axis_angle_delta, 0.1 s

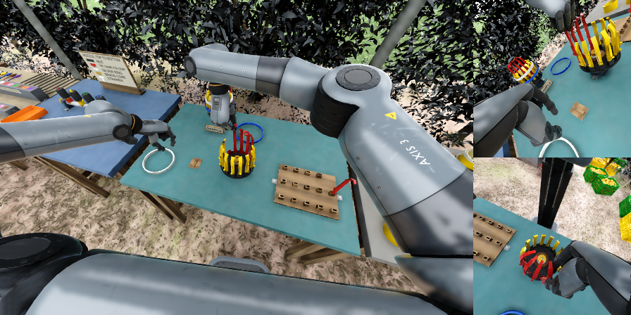R 575 72 224, 37 -31 -88, -87 23 -44, 0, tips 16 37 123, 24 53 125, 6 45 63, -13 42 57. L 512 332 153, -1 0 -100, -84 55 0, 10, tips 17 -27 124, 25 -65 125, 6 -44 75, -13 -40 66. Base. Camera 124 9 621, 61 7 -79, 11 -99 0

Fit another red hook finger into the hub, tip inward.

right position: 0.0 0.0 -0.3; thumb: 0.2 0.9 -0.3; index: -0.1 -0.8 -0.3; middle: 0.0 0.0 0.0; ring: 0.0 0.0 0.0
left position: 0.0 0.0 0.0; thumb: 0.0 0.0 0.0; index: 0.0 0.0 0.0; middle: 0.0 0.0 0.0; ring: 0.0 0.0 0.0
base: 0.0 0.0 0.0
